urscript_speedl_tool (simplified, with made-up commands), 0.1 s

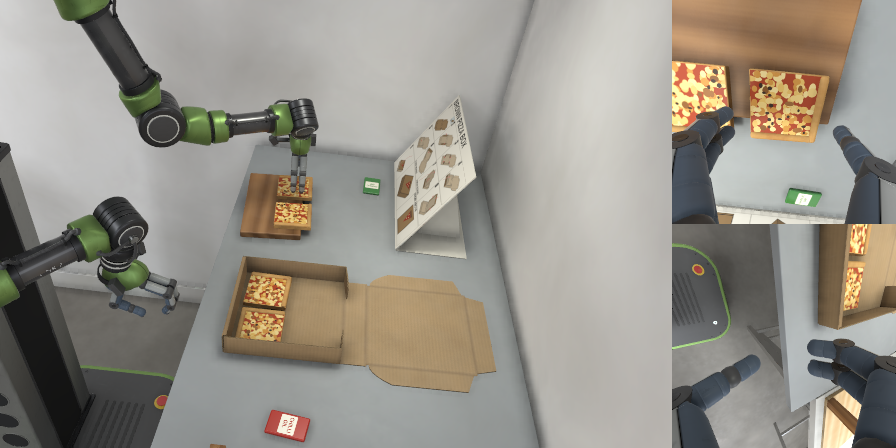R -283 912 768, 46 89 -3, 89 -46 -5, 45, tips 0 -32 130, 12 31 131, -12 31 131. L -20 931 1317, 0 100 0, -1 0 100, 110, tips 0 64 146, 12 -63 147, -12 -63 147. Base. Camera 1828, 6 64 76, 100 -9 0

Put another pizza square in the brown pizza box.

right: speedl(in_tool([0.000, 0.000, 0.000, 0.00, 0.00, 0.00]), a=5)
right: rq_move(163)
right: set_thumb([0.000, 0.000, 0.000])
right: set_index([0.000, 0.000, 0.000])
right: set_middle([0.000, 0.000, 0.000])
left: speedl(in_tool([0.002, -0.003, 0.086, 0.00, 0.00, 0.00]), a=5)
left: rq_move(32)
left: set_thumb([0.000, 0.000, 0.000])
left: set_index([0.000, 0.000, 0.000])
left: set_middle([0.000, 0.000, 0.000])
set_base([0.000, 0.000, 0.00])
